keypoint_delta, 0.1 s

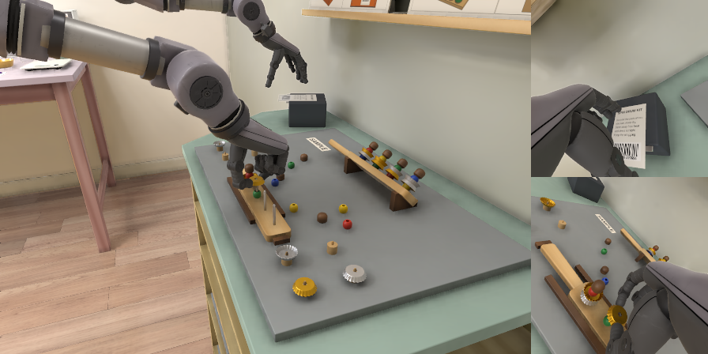R -19 298 569, 0 100 0, 79 0 62, 12, tips 15 26 108, 22 63 110, 5 44 64, -12 42 58, -28 39 52. L 56 221 1071, 0 100 0, -90 0 -44, 96, tips 15 12 123, 26 -105 124, 5 -106 125, -16 -106 122, -40 -102 103. Base. Camera 351, -1 45 90, 100 2 0

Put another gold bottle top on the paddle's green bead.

R501510499509500508490500493t501503499i499496498m500500500r500499501l500499501 L500500500 B500500500
